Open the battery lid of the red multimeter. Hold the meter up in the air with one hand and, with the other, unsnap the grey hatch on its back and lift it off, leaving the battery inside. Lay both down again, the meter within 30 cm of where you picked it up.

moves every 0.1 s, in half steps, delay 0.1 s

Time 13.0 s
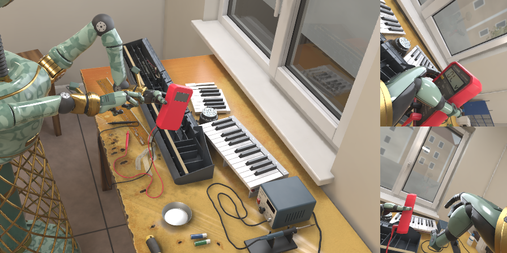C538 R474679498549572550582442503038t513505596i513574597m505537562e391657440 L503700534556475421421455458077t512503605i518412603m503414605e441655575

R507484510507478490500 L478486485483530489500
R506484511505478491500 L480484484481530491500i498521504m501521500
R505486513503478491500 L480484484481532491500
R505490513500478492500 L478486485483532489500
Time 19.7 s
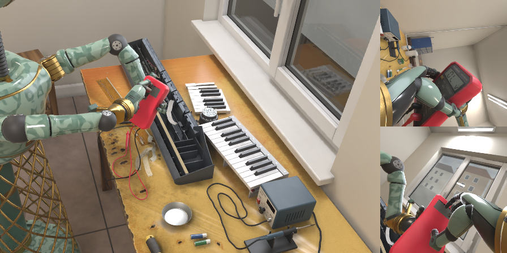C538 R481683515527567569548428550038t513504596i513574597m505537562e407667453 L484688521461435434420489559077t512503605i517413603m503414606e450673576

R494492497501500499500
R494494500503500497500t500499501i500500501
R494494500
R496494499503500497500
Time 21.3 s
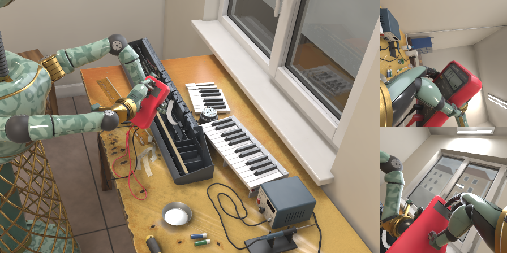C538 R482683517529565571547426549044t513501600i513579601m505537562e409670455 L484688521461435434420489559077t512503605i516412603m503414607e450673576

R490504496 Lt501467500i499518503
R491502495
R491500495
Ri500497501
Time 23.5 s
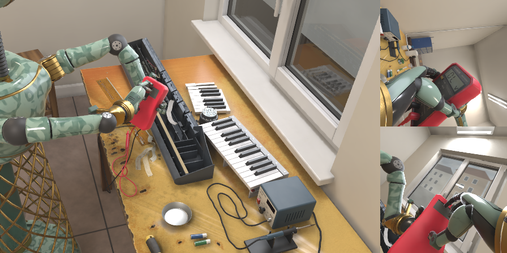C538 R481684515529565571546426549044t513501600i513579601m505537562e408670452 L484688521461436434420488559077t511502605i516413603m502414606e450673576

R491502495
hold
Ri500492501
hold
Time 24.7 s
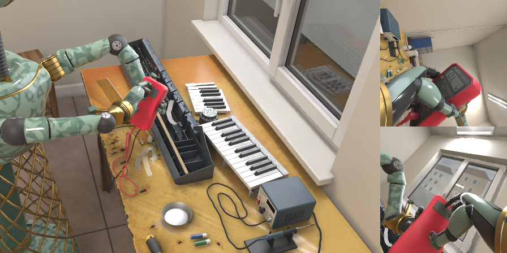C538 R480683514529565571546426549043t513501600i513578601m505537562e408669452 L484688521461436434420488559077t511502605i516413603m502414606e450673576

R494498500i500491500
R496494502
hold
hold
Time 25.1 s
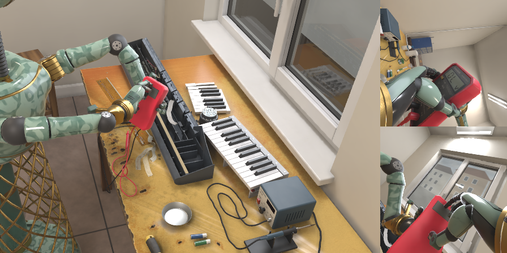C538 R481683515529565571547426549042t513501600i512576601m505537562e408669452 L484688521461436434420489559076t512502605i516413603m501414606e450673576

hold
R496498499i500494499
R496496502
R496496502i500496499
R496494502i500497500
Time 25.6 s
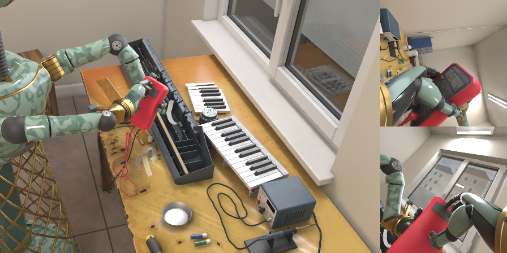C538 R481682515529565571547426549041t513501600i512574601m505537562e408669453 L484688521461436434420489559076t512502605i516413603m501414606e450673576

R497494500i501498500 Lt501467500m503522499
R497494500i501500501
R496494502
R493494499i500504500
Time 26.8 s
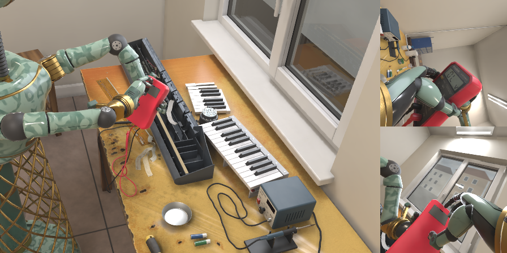C538 R481679515529565571547426548041t513502599i513575599m505537562e407667453 L484688521461435434420489559077t512502605i516412603m503414606e450673576

R499498504501502499500i500489492
R499498504503504497500t501509495i501492497
R499498504t501506498i501497499
R499500504501502499500t500503499
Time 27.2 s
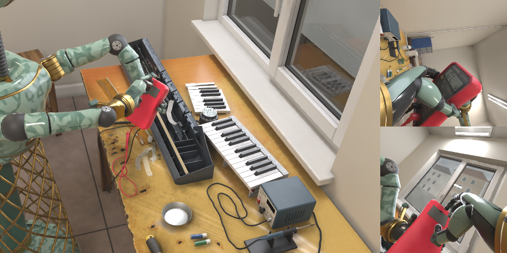C538 R482678516531563571547425547024t513514591i513563592m505537562e408667453 L484688521461435434420489559077t511502605i516412603m503414606e450673576

R500500506500502497500t500504499i501495499m500500499
R499498507501502496500t500500499i500498500m499500500
R497500506503504497500t500502499i500495499m500500499
R499500504t501508498i501490497m500500498
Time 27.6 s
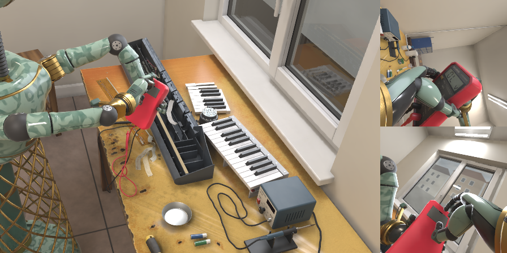C538 R483678517534562571546424545019t514517590i514560591m505537562e408668454 L484688521461435434420489559077t511502605i516412603m503414606e450673576

R499498504500502497500t500500501i500499500m501500500
R497498506500502497500t500499501i499504501m500500501
R497502506501502499500i499507502
R499504504
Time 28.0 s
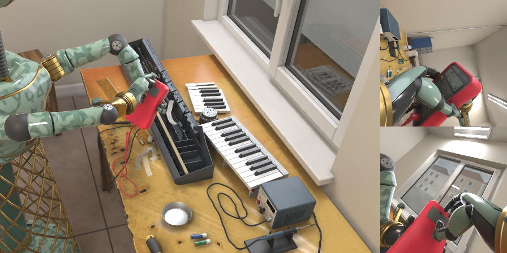C538 R484678519536561570546423544017t514519590i514560591m505536562e409669455 L484688521461435434420489559077t511502605i516412603m503414606e450673576

R499506504
R497506506
R499506507
R499506507 Lt502467500
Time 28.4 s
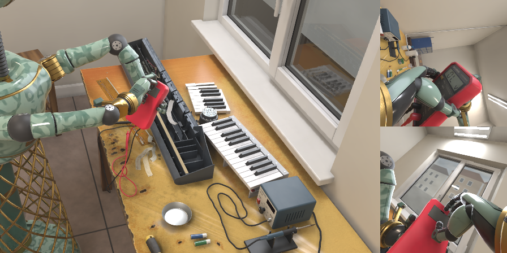C538 R485679520536561570546423544018t514518590i514561591m505537562e410670456 L484688521461435434420489559077t511502605i516412603m503414606e450673576

R496504504
hold
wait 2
R494502500
R494504503
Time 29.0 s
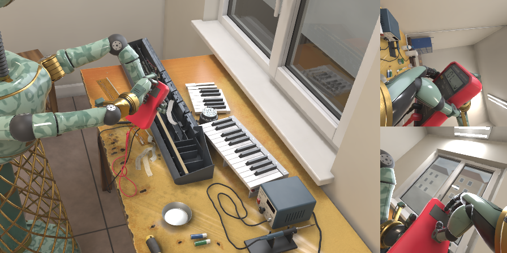C538 R486680521536561570546423544018t514518590i514561591m505537562e411671457 L484688521461435434420489559077t511502605i516412603m503414606e450673576

hold
Ri500499500
hold
Rt500499500
hold
Rt501504500i501496500 Lt503467500
Ri501495500
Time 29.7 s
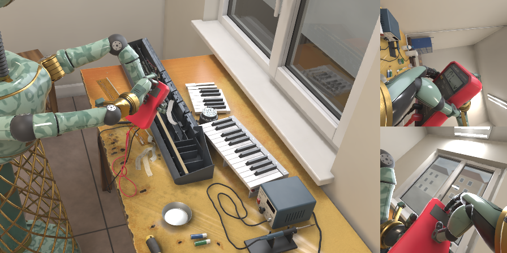C538 R486680521536561570546423544019t513518590i514561591m505537562e411671458 L484688521461435434420489559077t511502605i516412603m503414606e450673576

hold
hold
Rt500502500i499501500
Rt500502500
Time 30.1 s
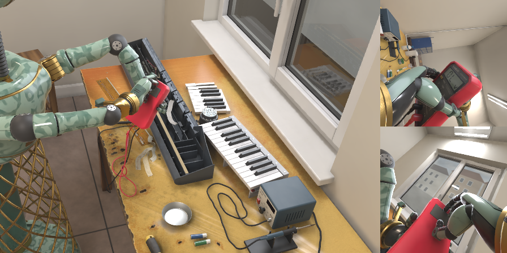C538 R486680521536561570546423544013t514522590i515558591m505537562e411671458 L484688521461435434420489559077t512503605i516412603m503414606e450673576

Rt500503500
Rt500503500
hold
Rt500501500
Rt500500499i500497499
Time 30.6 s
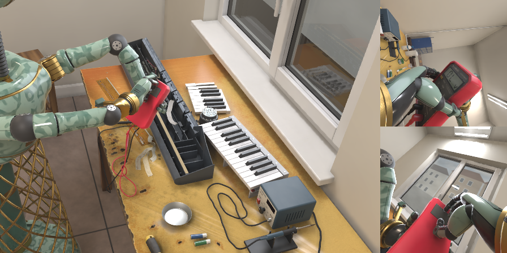C538 R486680521536561570546423544011t514524590i514559591m505537562e411671458 L484688521461435434420489559077t513502605i516412603m503414607e450673576

Rt500503499i501495499m500500498
Rt500505498i501493498m500500497
hold
Rt501506498i501493498m500500497
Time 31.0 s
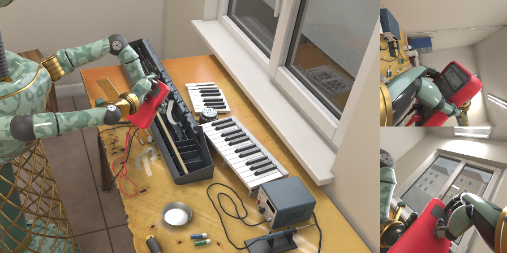C538 R486680521536561570546423544011t514524590i514558591m505537560e411671458 L484688521461435434420489559077t513502605i516412603m503414607e450673576

Rm500500497
Lt500468500i501517503m500522499
Rm500500497
R494500497
R490496493
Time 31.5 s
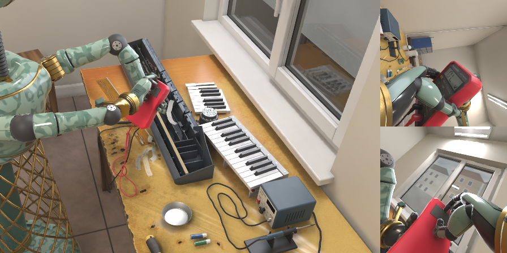C538 R486680521536561570546423544011t514523590i514558591m505537556e411671458 L484688521461435434420489559077t512502605i517412603m503414606e450673576

R488492489m500500498
R487490488
R487490488
R487490488t500507497m500501499
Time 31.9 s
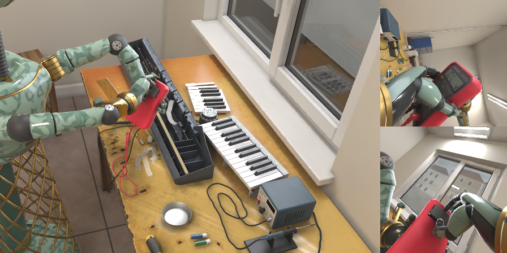C538 R485679519536561570546423544011t515523591i514558592m505537554e410670456 L484688521461435434420489559076t512502605i517413603m502414606e450673576

R485488486e496490499
R482484481e491486495
R482486481
R487492488
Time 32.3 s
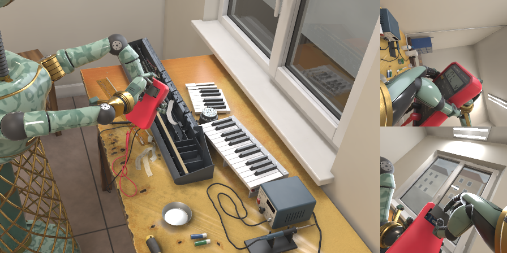C538 R483676516536561570546423544012t515524590i514558592m505538553e407667453 L484688521461435434420489559076t512502605i517413603m502414606e450673576

hold
hold
R497496486 L507504510506486505500
R499494472 L516510518509472511500
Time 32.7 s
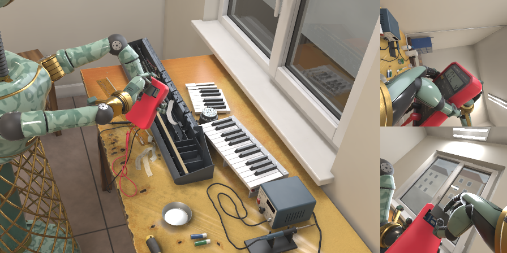C538 R482675514536561570546423544012t515524590i514558592m505538553e406666452 L484688521462436433419488558076t512502605i517413603m502414606e450673576

R499498463497504503500 L515510519512468514500
R499504460493506507500 L512508517512468514500
R500508465490510510500 L512508514513470512500
R499514469488512513500 L512508514513470512500
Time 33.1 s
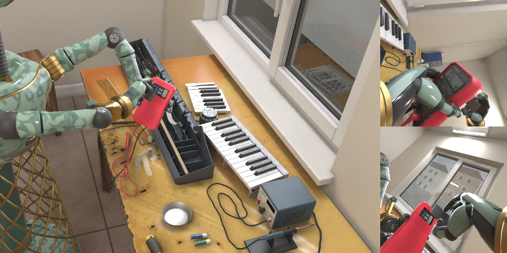C538 R483675506536565567550426545012t515524590i514558592m505538553e405664451 L489691525487439422410475535076t512502605i517413603m502414606e447669581

R499518472488512513500 L513508515513468512500
R498522473488512513500 L513508515514468511500
R498526473489512514500 L512508514516468509500
R499530472489512514500 L512508514516468509500
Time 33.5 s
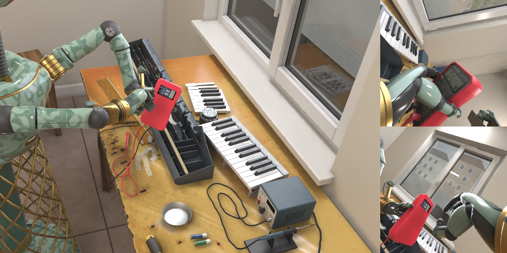C538 R484680500534574558562436546012t515524590i514558592m505538553e403661451 L494694528512449415407464509076t512502605i517413603m502414606e444664583

R499534472488510513500 L513510512514470511500
R498536473488510513500 L513510512516470509500
R498540476488512513500 L513510512519468509500
R498542476488512513500 L513510512519468509500
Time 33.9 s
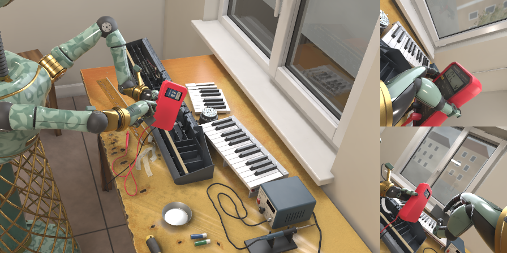C538 R485688494530582548572447545012t515524590i514558592m505538553e402659452 L499697531536461415411458482076t512502605i517413603m502414606e441660582

R498544473488512513500 L513510512519470509500
R496548475488512513500 L513510510519470509500
R497552477488512513500 L514512511519470509500i499517503m502522499
R498552479488510513500 L514512511519472509500
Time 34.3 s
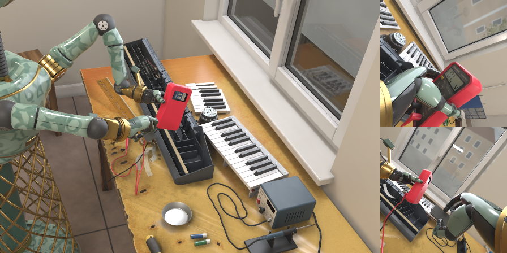C538 R485698488525589538581459543012t515524590i514558592m505538553e402659453 L503700534558477422422456455076t512502605i517413603m502414606e441655576

R498552479488510513500 L514512511520472511500e503486445
R498554482488512513500 L514514511523472511500
R498554482489512512500 L514514511523472511500
R497554483489510512500 L514514511522474512500
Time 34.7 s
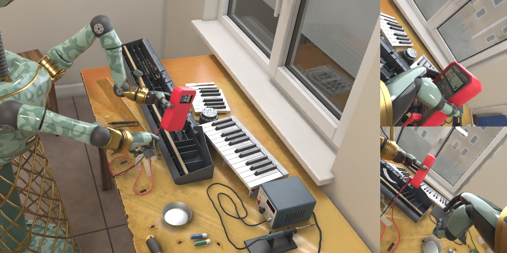C538 R485711484518594528588471539012t515524590i514558592m505538553e405660456 L508705537574494433437460433076t512502605i517413603m503414606e440652565

R497554483489510512500 L514514508522474512500
R497556486489510512500 L516516509524474512500
R497556486489510512500 L516518509524474515500
R497556486489510512500 L516516509523476516500
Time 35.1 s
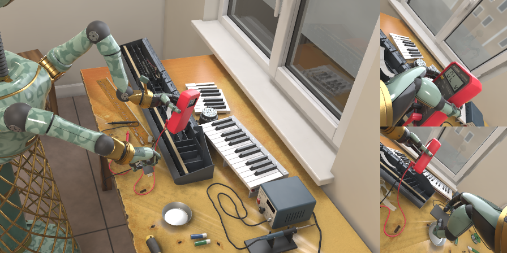C538 R486725479510598518593484533012t515524590i514558592m505538553e409665460 L513710541587515453458470414076t512502605i517413603m503414606e440651550

R497556489489512512500 L516518509522476518500
R497556489489510512500 L514518511522476518500
R495556490490508510500 L514520508522478518500
R495556490492508509500 L514520505520478519500
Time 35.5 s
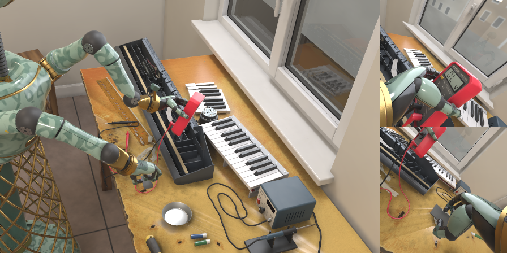C538 R486736477503599511596494527012t515524590i514558592m505538553e412670464 L517714543590531470476479405076t512502605i517413603m503414606e439654541

R495556490493508507500 L514522505519478524500
R494554495496504504500 L514522505518478525500
R493550496 L513524507515478525500
R493544496 L513526507515478525500
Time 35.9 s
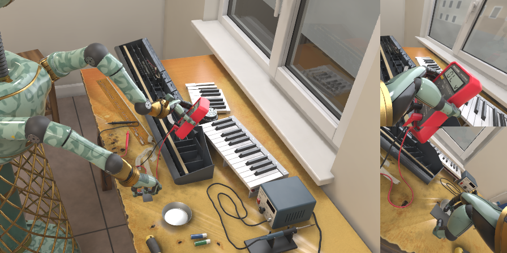C538 R486749475498600507597500524012t515524590i514558592m505538553e415679467 L521720544586549490494491401076t512502605i517413603m503414606e441660535

R493536496 L516532507512478525500
R493532496499502499500 L516538507508480524500
R491528497 L513540507505488515500t502467500i499516503
R492522500500500500500 L510538507
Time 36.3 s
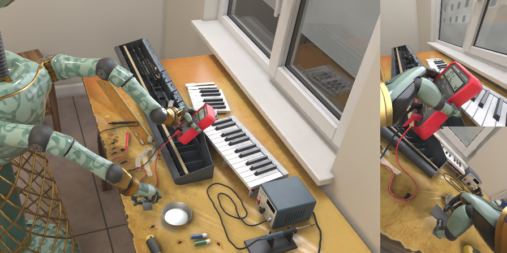C538 R486757475499600507597500523012t515524590i514558592m505538553e416686466 L526729546576565508511499401076t512502605i517413603m503414606e448673537

R490518499 L507530504
R490516499 L501520501
L497510500
hold
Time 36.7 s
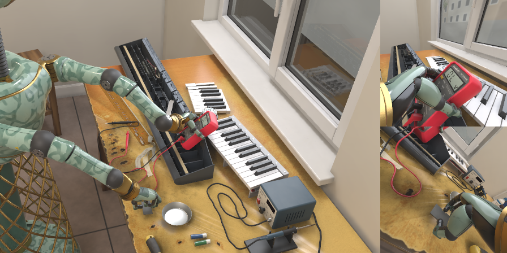C538 R486761475498600507597500523012t515524590i514558592m505538553e416691466 L528735547575565509512500401076t512502605i517412603m503414606e451683538

hold
hold
R493500499 Lt501476501i499512503m500517500
R493504499 Lt500492501i500504501m500506500
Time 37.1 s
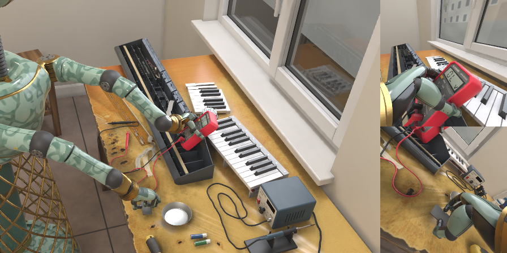C538 R486761475498600507597500523012t515524590i514558592m505538553e416691466 L528735547576565509512500401077t512502605i517412603m503414606e451684538

R494506500 Lt500501500i500499500m500499500
R494508500 Lt500502500i500498500m500498499
R493508499 Lt500502500i500498500m500497498
R493506499 Lt501502500i500498500m500496498
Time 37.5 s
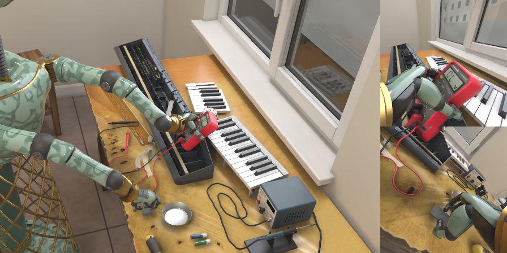C538 R486763474498600507597500523012t515524590i514558592m505538553e416693466 L528736547575565509512500401081t512507604i517408602m503411606e451685538

R492506500 Lt501511495i500491495m500489494
R492506500 Lt501515492i501490494m500486492
R493506499 Lt500514492m500491495
R492506500 Lt500506496i501499499m500498499
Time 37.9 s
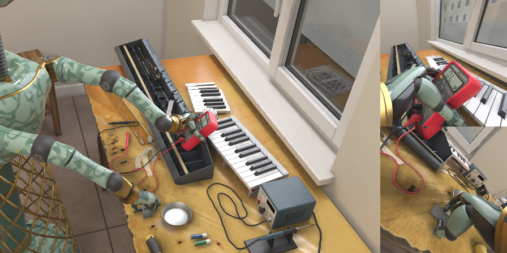C538 R486765474498600507597500523012t515524590i514558592m505538553e416696467 L529736547575565509511500401081t512518599i517399598m503400599e451685538

R490506499 Lt501500500i500503501
R489510500 Lt501498501
R492498500 Li500502501
Rt499506498m500500499
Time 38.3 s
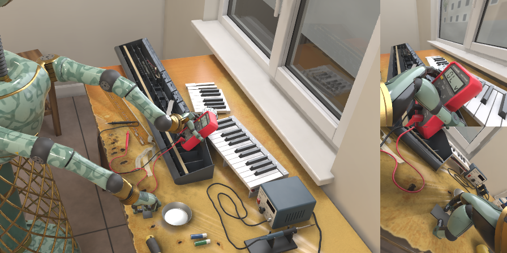C538 R486766474499600507597500523012t514523590i514558591m505538553e416698467 L528735547576565508511500401081t513521597i518401598m503400600e451684538

hold
hold
R489496500
hold
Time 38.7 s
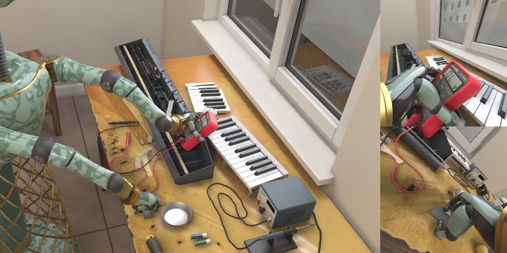C538 R487766474498600507597500523012t514523590i514558591m505538552e416697467 L529736547575565508511500401081t513520598i518401598m503400600e451684538

Rt501504499i501496499
R489498500t500501500i500499500 L493498502
Rt500499500i500501500
Rt499497500i499503500
